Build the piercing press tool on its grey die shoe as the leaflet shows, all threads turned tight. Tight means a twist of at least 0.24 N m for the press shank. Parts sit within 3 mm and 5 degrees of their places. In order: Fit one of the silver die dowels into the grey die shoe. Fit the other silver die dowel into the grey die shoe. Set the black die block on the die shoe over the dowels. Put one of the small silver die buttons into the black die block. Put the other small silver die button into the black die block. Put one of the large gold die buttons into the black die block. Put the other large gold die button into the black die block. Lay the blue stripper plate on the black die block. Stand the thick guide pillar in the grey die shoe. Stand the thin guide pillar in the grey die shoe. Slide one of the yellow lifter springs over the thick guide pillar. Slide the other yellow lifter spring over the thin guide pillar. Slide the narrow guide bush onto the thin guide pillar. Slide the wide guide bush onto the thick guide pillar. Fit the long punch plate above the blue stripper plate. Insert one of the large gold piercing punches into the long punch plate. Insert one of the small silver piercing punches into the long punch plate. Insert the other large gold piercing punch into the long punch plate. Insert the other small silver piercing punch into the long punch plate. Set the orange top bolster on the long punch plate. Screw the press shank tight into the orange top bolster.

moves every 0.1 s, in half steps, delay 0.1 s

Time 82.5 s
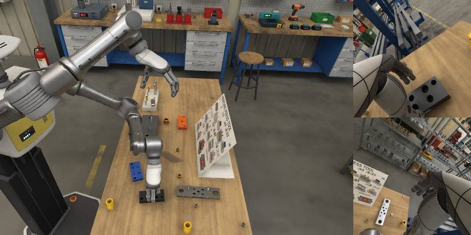C538 R487612438500600500596500472104t509490633i525612635m507613635r489613631e406587382 L478743415500600500490500599066t512491634i526408635m507408635r489456571e435697517

L496538500500494500500
L496536500
L497524499
L497510499
L497502499
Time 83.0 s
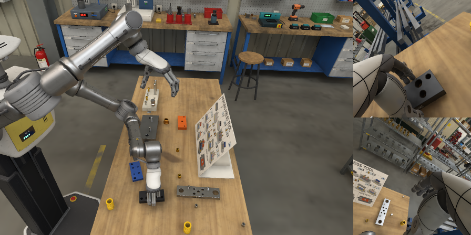C538 R487612438500600500596500472104t509490633i525612635m507613635r489613631e406587382 L477751415500600500487500599066t512491634i526408635m507408635r489456571e433700516

hold
hold
Lt501496500i500503500m500504500
Lt501492500i500507500m500507500
Lt502490500i500510500m500510500
Lt502489500i500511500m500510500
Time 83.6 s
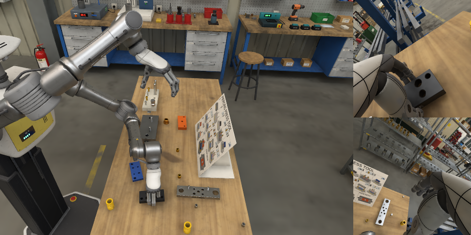C538 R487612438500600500596500472104t509490633i525612635m507613635r489613631e406587382 L477751415500600500487500599054t513485634i526415636m507415635r489456571e433700516

Lt500502500i500507500m499500500
Lt501486498i499506499m499507498r500500499
Lt503469493i498513497m499514495r500500497
Lt504456487i498520495m500520493
Lt504458488r500500497
Lt504457486i498522495m500522493r500500497
